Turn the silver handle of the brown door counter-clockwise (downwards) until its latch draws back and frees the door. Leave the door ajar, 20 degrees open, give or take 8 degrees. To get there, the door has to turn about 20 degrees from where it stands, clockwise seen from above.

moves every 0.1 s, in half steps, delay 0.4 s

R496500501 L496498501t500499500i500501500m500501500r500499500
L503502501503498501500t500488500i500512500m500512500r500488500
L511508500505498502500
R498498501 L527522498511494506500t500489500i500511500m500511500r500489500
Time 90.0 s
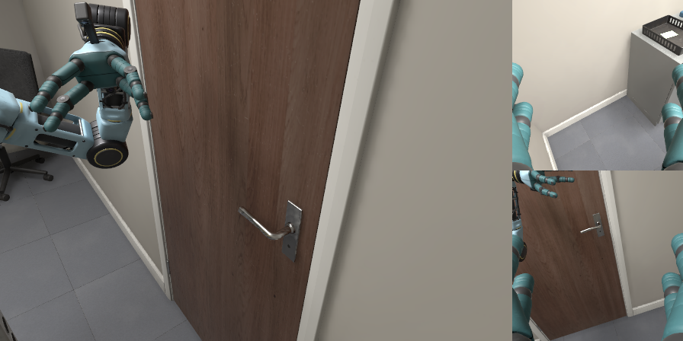C533 R361557289587509548545521413112t519434631i519566631m481566631r481434631e261608271 L445552364519532407402510484112t519566631i519434631m481434631r481566631e412604434

L543540496518490512500t500489500i500511500m500511500r500489500
L561556496526484518500t500489500i500511500m500511500r500489500
L572568497533480519500t500489500i500511500m500511500r500489500
L577574500538478520500t500489500i500511500m500511500r500489500
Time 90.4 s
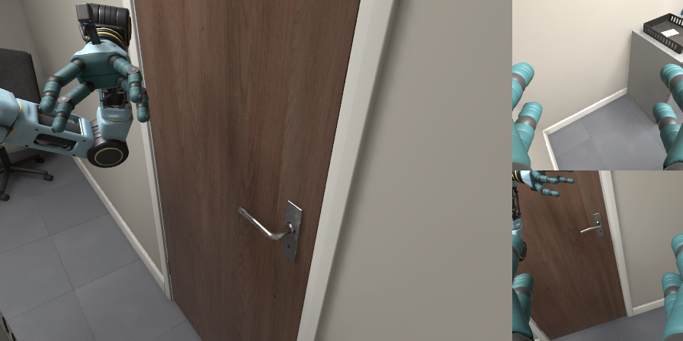C533 R361557289587509548545522413112t519434631i519566631m481566631r481434631e261608271 L446552364519534408402510483095t519555631i519444631m481444631r481556631e412604434

R496500501 L577578504539476517500t500489500i500511500m500511500r500489500
L576580507539474517500t500489500i500511500m500511500r500489500
L573582512540474514500t500489500i500511500m500511500r500489500
L569584518541474512500t500495500i500511500m500511500r500489500
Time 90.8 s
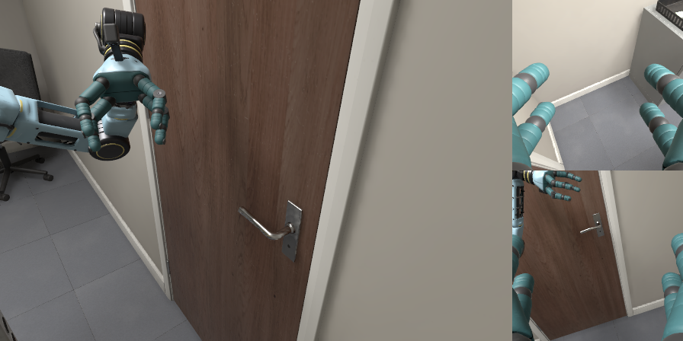C533 R361557289587509548545522413112t519434631i519566631m481566631r481434631e261608271 L454560363522545414403505478074t519544631i519454631m481454631r481546631e413600436

L567584523543476511500t500495500i500505500m500505500r500495500
L565582528542476509500t500498499i500502499m500502499r500498499
L563580533543476507500t500493498i500507498m500507498r500493498
L560578539543474505500t500499500i500502500m500502500r500498500
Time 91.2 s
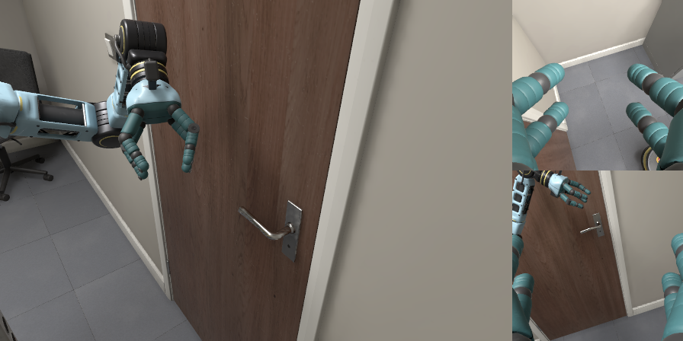C533 R361557289587509548545522413112t519434631i519566631m481566631r481434631e261608271 L468575364527567431406501465045t519529632i519468632m481468632r481532632e415594439

L557574542545476504500
L554570545544476502500
L552564546545476500500
L549560547544478498500
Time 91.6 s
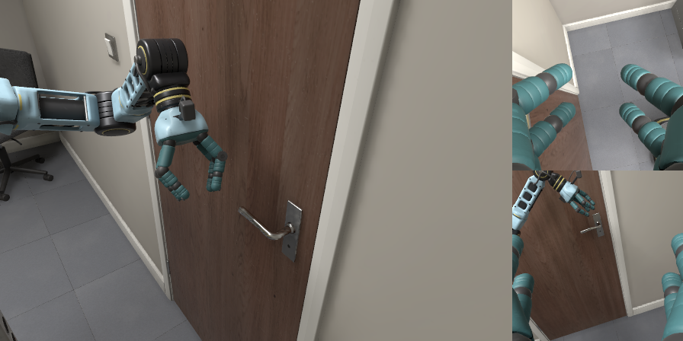C533 R361557289587509548545522413112t519434631i519566631m481566631r481434631e261608271 L478587368530580448411504456037t519525631i519473631m481473631r481527631e418587440

L547554548545480495500
L542548546545480493500
L536542542545482493500
L528534534540484493500
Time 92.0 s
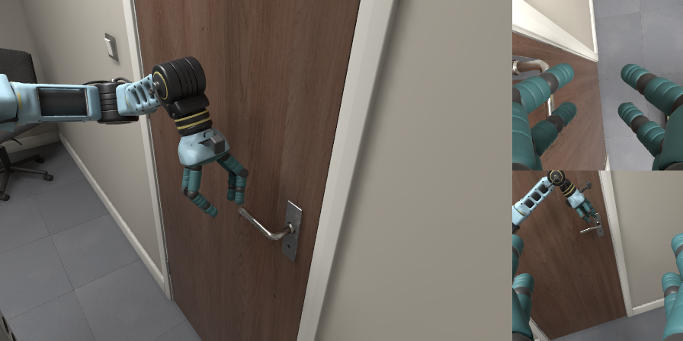C533 R361557289587509548545522413112t519434631i519566631m481566631r481434631e261608271 L488600376533591476417516446036t519526631i519474631m481474631r481526631e420581440

L521526526534488493500
L515518518526490494500
L510510513517494495500
L503506507
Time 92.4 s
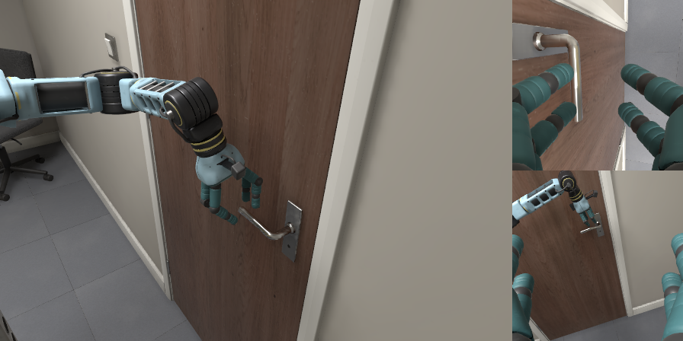C533 R361557289587509548545522413112t519434631i519566631m481566631r481434631e261608271 L495607382536593499423529443036t519526631i519474631m481474631r481526631e423573438

L500502504
hold
hold
hold
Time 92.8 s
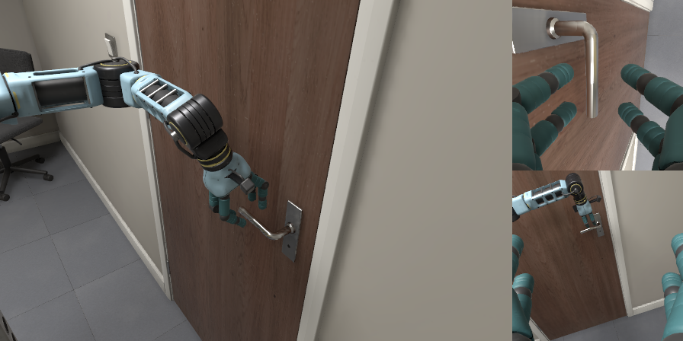C533 R361557289587509548545522413112t519434631i519566631m481566631r481434631e261608271 L498611386539591517428541445036t519526631i519474631m481474631r481526631e426567435

hold
hold
L494496500
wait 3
L497500503t500498500i500502500m500502500r500498500
L498514516t500495500i500506500m500506500r500494500
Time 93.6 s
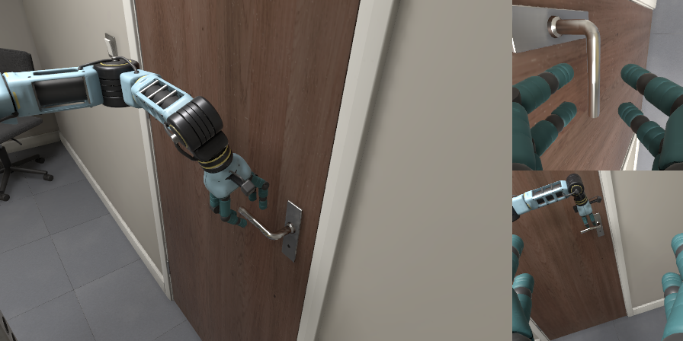C533 R361557289587509548545522413112t519434631i519566631m481566631r481434631e261608271 L498612387539590518428542445036t519526631i519474631m481474631r481526631e426566435

L501530530t500495500
L503550542t500496499i500505499m500505499r500495499
L507560545t500490497i500515495m500515495r500485495
L510558537502498499500t500499500i500501500m500501500r500499500
L510548526
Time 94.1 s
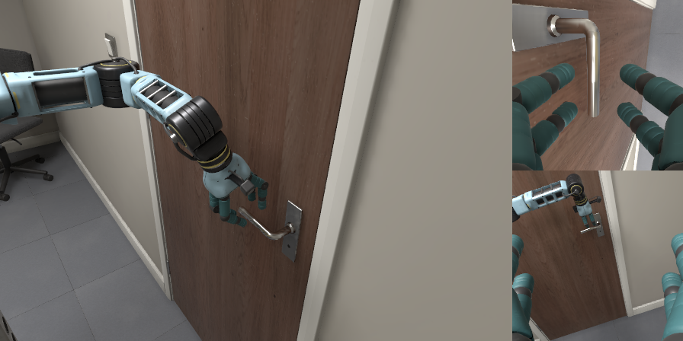C533 R361557289587509548545522413112t519434631i519566631m481566631r481434631e261608271 L498612387539590518428542445032t519524631i519475631m481475631r481525631e426567435

L506530515
L501516508
hold
Lt500495500i500505500m500505500r500495500
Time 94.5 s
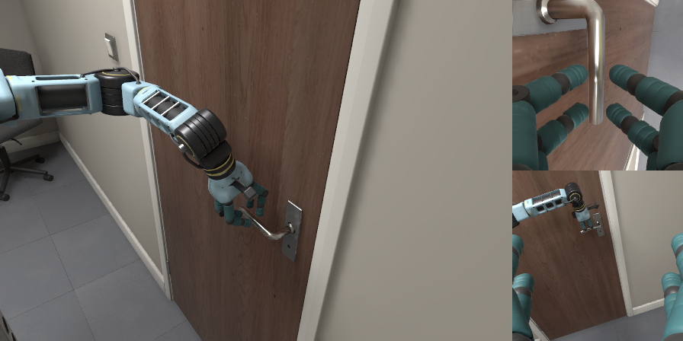C533 R361557289587509548545522413112t519434631i519566631m481566631r481434631e261608271 L499619393539590517428542445016t519516630i519485629m481485629r481515629e424573438

hold
Lt500495500i500505500m500505500r500495500
Lt500495500i500505500m500505500r500495500
Lt500495500i500505500m500500499r500495500
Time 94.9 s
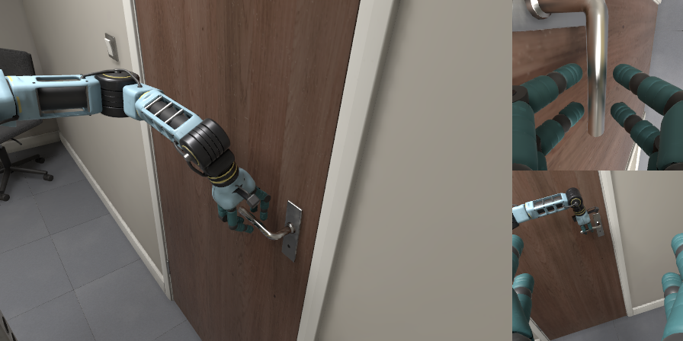C533 R361557289587509548545522413112t519434631i519566631m481566631r481434631e261608271 L501625395539590518428542444023t519520631i519480631m481480631r481520631e423573438

Lt500499500i500501500m500502500r500499500
Lt500489495i500517492m500518492r500483492
L498498501t500479488i500533480m500534481r500469481
Lt500472482i500542469m500542469r500460470
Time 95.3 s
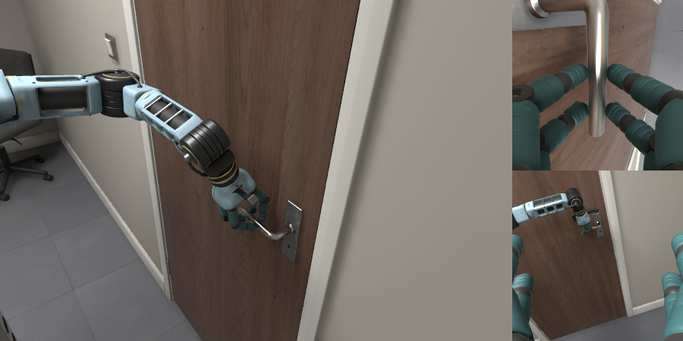C533 R361557289587509548545522413112t519434631i519566631m481566631r481434631e261608271 L501625395539590519428542445012t519514632i519485632m481484632r481514632e423573438

Li500540470m500541470r500461471
Lt500474484
Lm500540471
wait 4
L497494499
hold
hold
